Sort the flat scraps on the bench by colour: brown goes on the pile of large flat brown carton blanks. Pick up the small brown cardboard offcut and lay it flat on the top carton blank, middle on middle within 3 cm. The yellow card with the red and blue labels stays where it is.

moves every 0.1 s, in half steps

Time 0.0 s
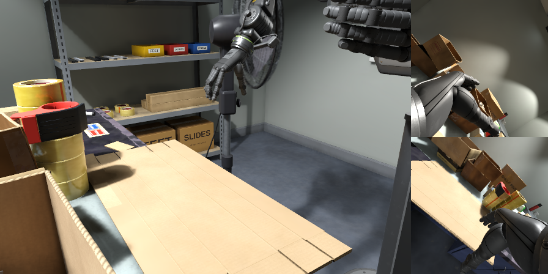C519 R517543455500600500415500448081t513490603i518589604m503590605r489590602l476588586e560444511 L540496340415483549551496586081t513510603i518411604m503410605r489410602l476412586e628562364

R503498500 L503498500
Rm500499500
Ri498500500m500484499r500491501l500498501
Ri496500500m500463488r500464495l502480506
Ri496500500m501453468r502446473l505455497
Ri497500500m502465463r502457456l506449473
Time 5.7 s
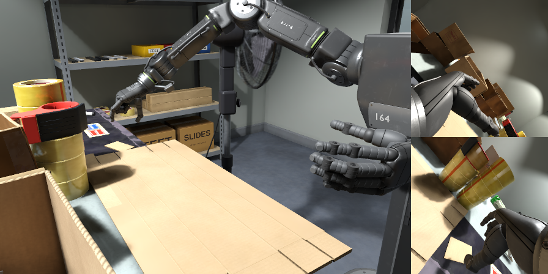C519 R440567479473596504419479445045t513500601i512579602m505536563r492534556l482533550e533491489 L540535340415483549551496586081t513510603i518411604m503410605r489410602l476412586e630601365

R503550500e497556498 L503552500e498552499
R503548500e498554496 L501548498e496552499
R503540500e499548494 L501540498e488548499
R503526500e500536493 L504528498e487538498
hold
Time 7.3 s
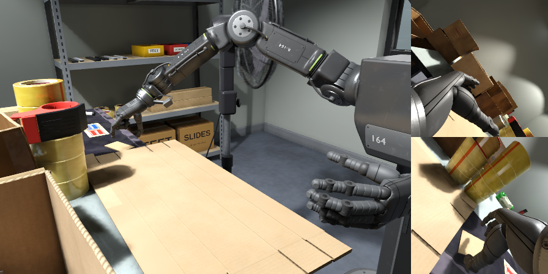C519 R439579479478598503418483445045t513500601i512579602m505536563r492534556l482533550e531503484 L540546340415483549551496586081t513510603i518411604m503410605r489410602l476412586e628612364

R493508502498500486500e478526479
R493510502498500486500e479530485
R493510502498500486500e481534486
R494512501498500486500e481536486
R494510501499500487500e481536489
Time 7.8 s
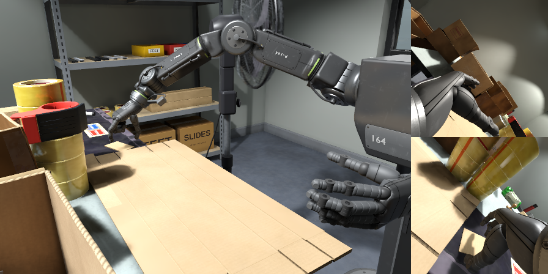C519 R437581480489599501417491445045t513500601i512579602m505536563r492534556l482533550e526509480 L540546340415483549551496586081t513510603i518411604m503410605r489410602l476412586e628613364

R494510501499500487500e482538491
R497510500498500486500e483540493
R499512502498500486500e484542495
R500512500e488532499
R502512501501500496500e493522502
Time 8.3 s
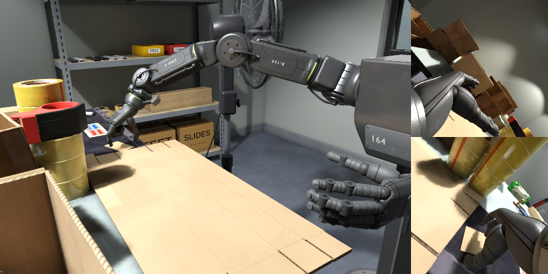C519 R437584480499600500416499445045t513500601i512579602m505536563r492534556l482533550e523517478 L540546340415483549551496586081t513510603i518411604m503410605r489410602l476412586e628613364

R503510500e496514505
R503508500e498512506
R504508498e497510510
R503510500
R503508500
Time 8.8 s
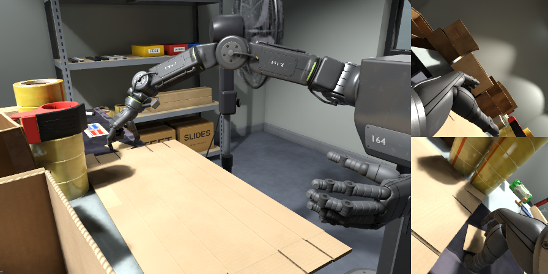C519 R437587480500600500416500445045t513500601i512579602m505536563r492534556l482533550e523519480 L540546340415483549551496586081t513510603i518411604m503410605r489410602l476412586e628612364

R503508500
R503508500
R503510500t499500500
R503498500t499499501
hold
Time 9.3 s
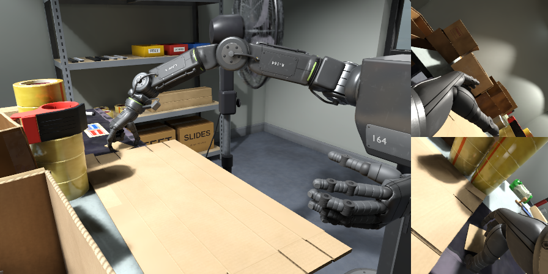C519 R437588480500600500416500445045t512500601i512579602m505536563r492534556l482533550e523519480 L540546340415483549551496586081t513510603i518411604m503410605r489410602l476412586e628612365

hold
Rt499499500
hold
hold
R503504500t501503497i500495495
R503510500t501505494i500495494
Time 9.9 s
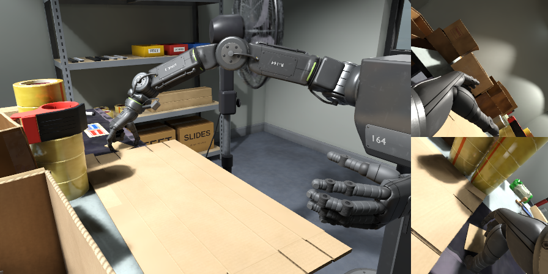C519 R437588480500600501416500445043t511500600i512575600m505536563r492534556l482533550e523519480 L540546340415483549551496586081t513510603i518411604m503410605r489410602l476412586e628612365

R503514500t501506494i500496494
R503514500t501506494i500496494
R501512498t501506495i500496495
R501510498t501505496i501495497
Rt501505498i501496499
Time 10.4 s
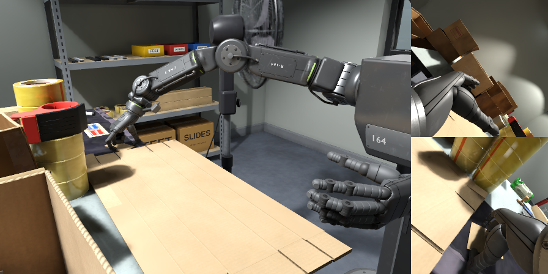C519 R437590480500600501416500445032t513509591i513569592m505536563r492534556l482533550e523521480 L540546340415483549551496586081t513510603i518411604m503410605r489410602l476412586e628612365

Rt500501500i500501500
Rt500503501i500497500m500500499r500500499l501500499
Rt500504500i500495499m500500497r500500497l501500498
hold
Rm500500497l500500498
Rt501505500m500500497r500500498l500500498
Ri501494499r500500498
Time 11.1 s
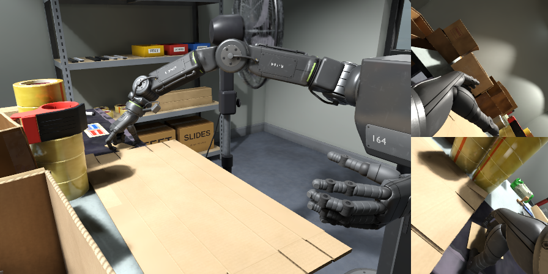C519 R437590480500600501416500445031t512509591i513569592m505536559r492534553l482533547e523521480 L540546340415483549551496586081t513510603i518411604m503410605r489410602l476412586e628612365

R501494498m500500497r500500498l501501498
R501478498
R503454492m500500497r500500498l500501498
R507428480t500506499i500496499r500500498l500500498e515454503
R516418457m500500498r500500498l500500498e520436503
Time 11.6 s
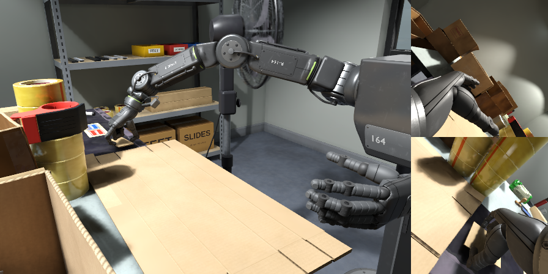C519 R437584479500600500416500445029t513510592i513567591m505537554r492533550l482534545e524516480 L540546340415483549551496586081t513510603i518411604m503410605r489410602l476412586e628612365

R526420427m500501498r500501498e528424499
R540434402i501495499l500501499e534416488
R550450388499500504500
R556466387499500512500
R558478394498500523500
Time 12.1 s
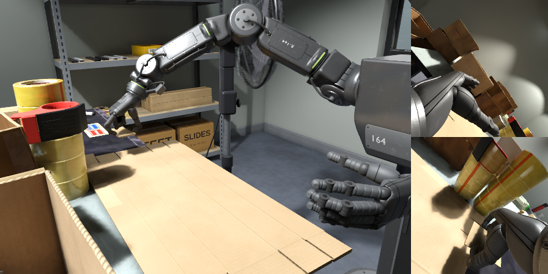C519 R444571459497600500416497446029t513511592i513568591m505538553r492534548l482535543e532498478 L540546340415483549551496586081t513510603i518411604m503410605r489410602l476412586e628612365

R560486402495498534500r500501499
R562492406493498540500
R567494403492498538500
R573496395489498532500
R577498388489498522500
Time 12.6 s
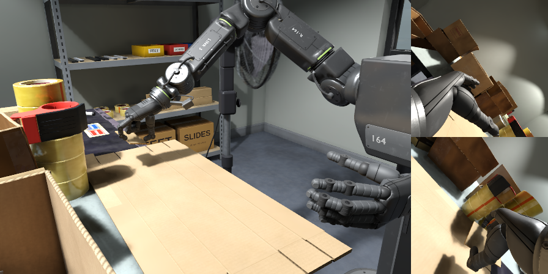C519 R457569437471596495420473446029t513511592i513568591m505538553r492535547l482535543e540490483 L540546340415483549551496586081t513510603i518411604m503410605r489410602l476412586e628612365

R580502388488498509500e496502495
R581506390491498496500e492498477
R581512393497500480500e492488450
R579518399503500470500e491484434
R576524407508500462500e485496439
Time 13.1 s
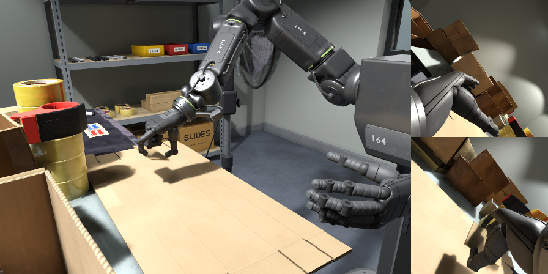C519 R472571416473596491420472447029t513511592i513568591m505538553r492535547l482535543e539488477 L540546340415483549551496586081t513510603i518411604m503410605r489410602l476412586e628612365

R571534421511498461500e476514455
R567544435513498462500e469528465
R557554453511498471500e465538474
R543558469506498482500e463548490
R526554485502500491500e464550501
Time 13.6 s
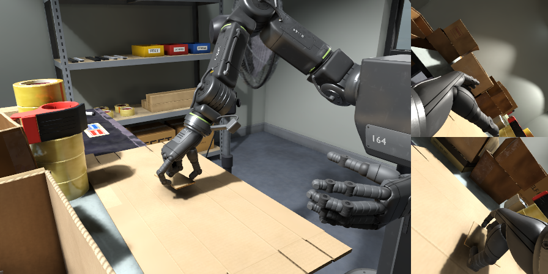C519 R488581401498600500416499445029t513511592i513568591m505538553r492535547l482535543e533494469 L540546340415483549551496586081t513510603i518411604m503410605r489410602l476412586e628612365

R515544493e471546509
R507528498e481532506
R503514500500500500500e489520504
hold
hold
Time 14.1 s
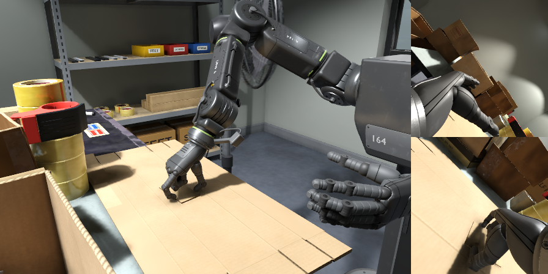C519 R489588400500600500416500445029t513511591i513568591m505538553r492535547l482535543e529500471 L540546340415483549551496586081t513510603i518411604m503410605r489410602l476412586e628612365

hold
Rt500502500i500497500
Rt500501500i500500501e496508505
R500498500t500499500i500501500
Rt499498500i500502500
Rt500497501i500503501
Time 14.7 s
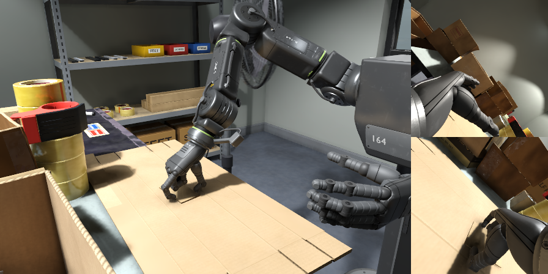C519 R489588400500600500416500445030t513510591i513569592m505538553r492535547l482535543e529501472 L540546340415483549551496586081t513510603i518411604m503410605r489410602l476412586e628613365

R503498500t500496502i500504503
Rt500492507i500508509m500499504r500499503l500500501
Rt500492509i500507510m500499506l500498505
Rt500493508i501508509m500499506r500499506
Ri501512506m500500505l500499502
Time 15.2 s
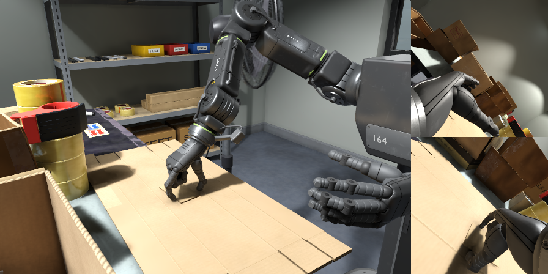C519 R489585400499600499416499445037t513504600i513570602m505536558r492534551l482533547e529500472 L541545340415483549551497586081t513510603i518411604m503410605r489410602l476412586e628612365

Rt500495502i501513503m500500504l500500501
Rt499495501i501515501r500500502l501500501
R497520500t500499500i502516499l501499502e492512497
R497518500t500500499i502518497r500500502l500500501e492514501
R497514500t499501499i501519496l500500501e492516504
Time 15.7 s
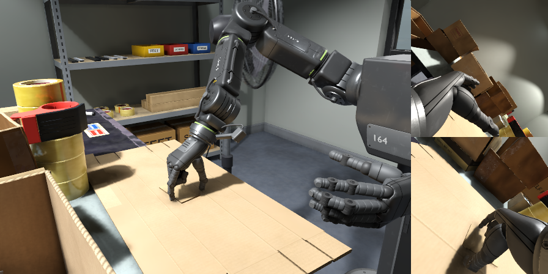C519 R489585400498600498416497445045t512499602i513576605m505536562r492534555l482532549e529501473 L541546340415483549551497586081t513510603i518411604m503410605r489410602l476412586e628612365

R497506500t499501500i501515496l500500501e494514505
R500490500i499498499e497512515
R502470501t500503500i499491500e503504520
R502446501t499502500i499491501e508496526
R504426501t500501500e512494531
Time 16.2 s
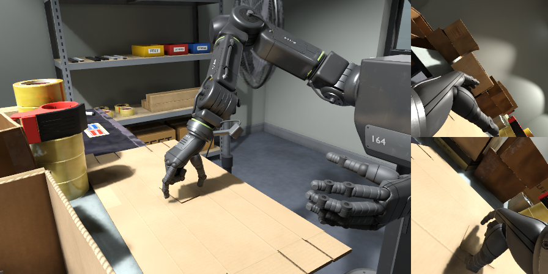C519 R489582400500600500416500445046t511500602i513581602m505536562r492534556l482532550e529502476 L540546340415483549551496586081t513510603i518411604m503410605r489410602l476412586e628613364

R503416500i500498500e514488528
R502412501e516484522
R503420500e518478513
R503434500t500499500
R503454500t501499500
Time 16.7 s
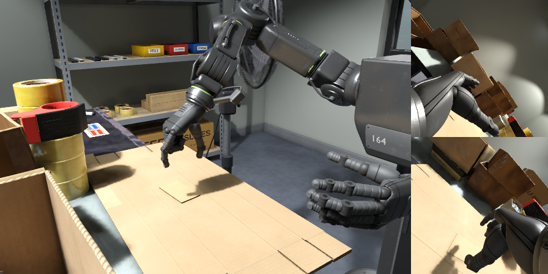C519 R489564400500600500416500445045t511500602i513579602m505536562r492534556l482532550e533499481 L540546340415483549551496586081t513510603i518411604m503410605r489410602l476412586e628612365

hold
hold
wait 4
R504498498
hold
hold
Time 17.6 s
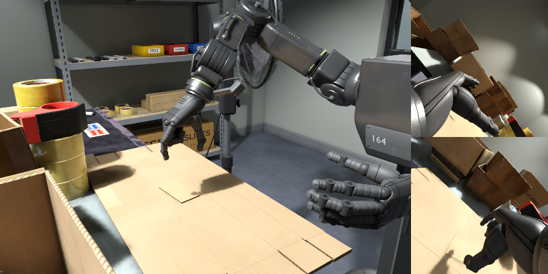C519 R489562400500600500416500445046t512499602i513579602m505536562r492534556l482532550e533498482 L540546340415483549551496586081t513510603i518411604m503410605r489410602l476412586e628612365

hold
hold
hold
hold
hold
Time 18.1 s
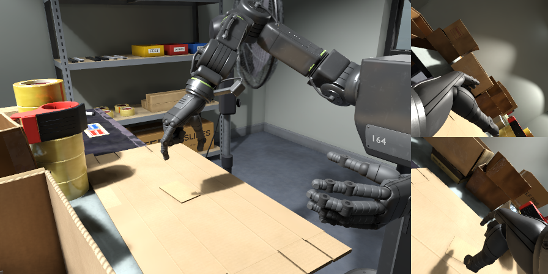C519 R489561400500600500416500445046t512499602i513579602m505536562r492534556l482532550e533498482 L540546340415483549551496586081t513510603i518411604m503410605r489410602l476412586e628612365

hold
hold
hold
hold
hold
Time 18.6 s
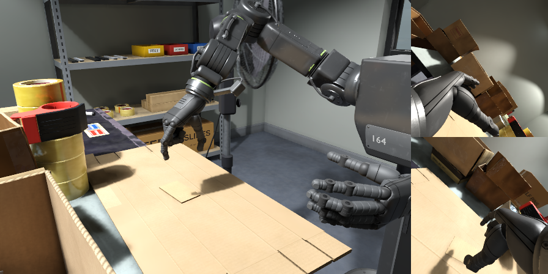C519 R489561400500600500416500445046t512499602i513579602m505536562r492534556l482532550e533498482 L540546340415483549551496586081t513510603i518411604m503410605r489410602l476412586e628612365

done
